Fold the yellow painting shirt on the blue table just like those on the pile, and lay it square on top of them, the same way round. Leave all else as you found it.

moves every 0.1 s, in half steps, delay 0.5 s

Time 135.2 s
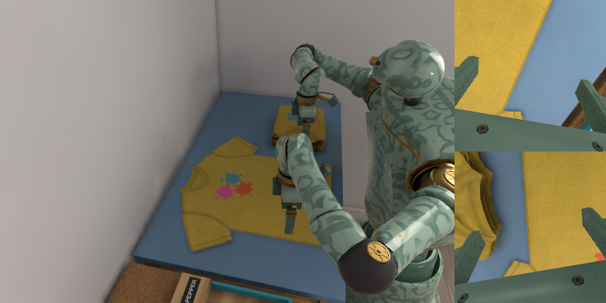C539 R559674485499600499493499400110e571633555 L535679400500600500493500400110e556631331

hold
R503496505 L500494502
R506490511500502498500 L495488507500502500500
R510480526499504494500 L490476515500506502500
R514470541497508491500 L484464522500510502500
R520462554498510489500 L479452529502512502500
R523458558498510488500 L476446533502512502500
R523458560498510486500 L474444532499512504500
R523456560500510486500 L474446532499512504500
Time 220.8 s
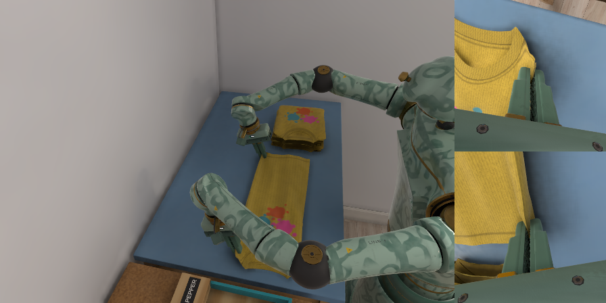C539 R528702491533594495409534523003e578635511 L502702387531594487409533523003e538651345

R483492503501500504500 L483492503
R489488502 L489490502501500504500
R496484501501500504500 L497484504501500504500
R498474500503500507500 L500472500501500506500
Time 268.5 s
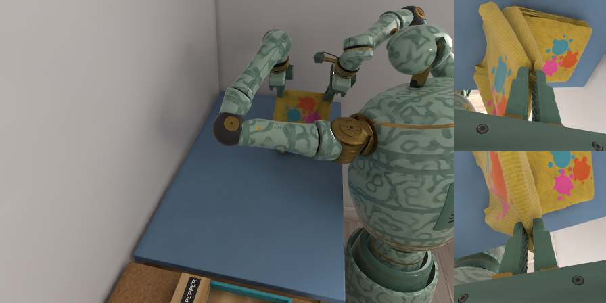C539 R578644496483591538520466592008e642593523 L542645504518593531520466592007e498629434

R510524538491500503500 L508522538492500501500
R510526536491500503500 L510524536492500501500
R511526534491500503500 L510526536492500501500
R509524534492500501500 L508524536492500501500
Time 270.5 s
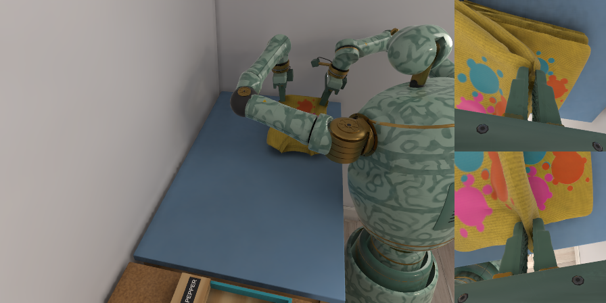C539 R586670531477597511521494598008e665620553 L550671539515599502521494598007e510634475

hold
R502498500498500500500
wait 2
R500500498
L502500500498500500500
hold
L500498498
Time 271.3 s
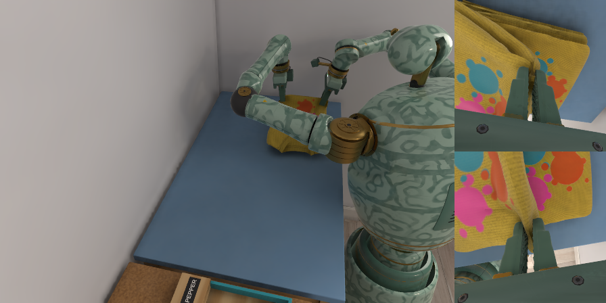C539 R586670531477597510521495598008e666620553 L550671539515599503521494598007e510634475

R500498498
hold
hold
R502500502 L502502502
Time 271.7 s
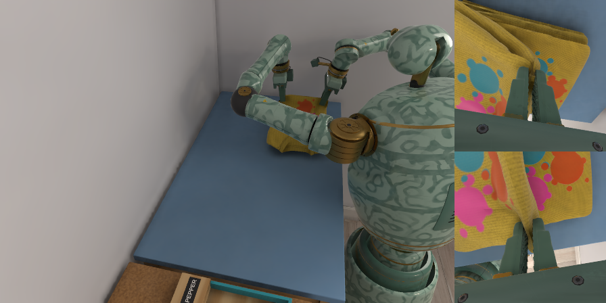C539 R586670531477597510521495598008e666620553 L550671539515599502521495598007e511634475

R503502505498500500500 L503504505498500502500
R505506509496500501500 L505506509496500501500
R504510513494500501500 L504510513494500499500
R505514517494500501500 L505514519494500499500
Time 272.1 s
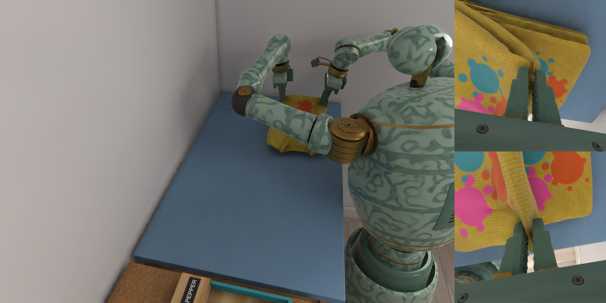C539 R586670531477597510521495598008e665620553 L550671539515599502521495598007e511634475

R507518521494500501500 L507518521494500501500
R506520523491500503500 L508518524491500503500
R506520523491500503500 L508518524492500501500
R506518523491500503500 L506520523492498501500
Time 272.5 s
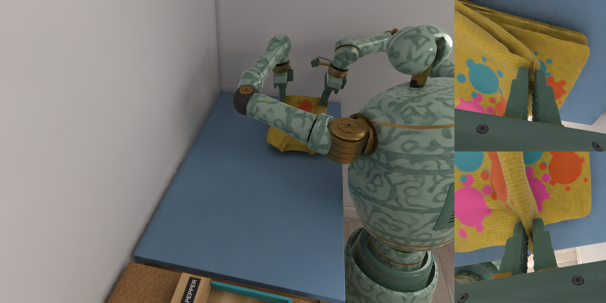C539 R587671533477597508521497598008e667621554 L551672541514599500522497598007e512634477

R506518523491500503500 L506520523491498503500
R508520524491500503500 L508518524491500503500
R508520524491500503500 L506518523491500503500
R506518523492500501500 L506518523491500503500
